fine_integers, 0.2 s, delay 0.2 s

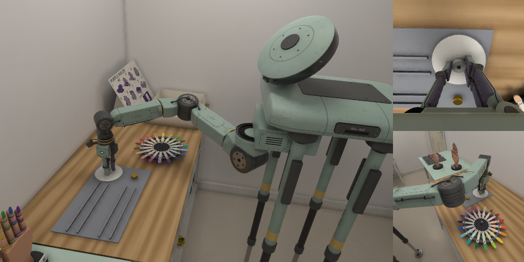R 820 -57 32, 0 0 -100, -2 -100 0, 28. Base. Camera 358 928 853, 7 -86 -50, -99 -12 7
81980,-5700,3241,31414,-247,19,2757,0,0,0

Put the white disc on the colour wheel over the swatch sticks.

81659,-6094,6968,31399,-264,11,2336,-14,-21,-3
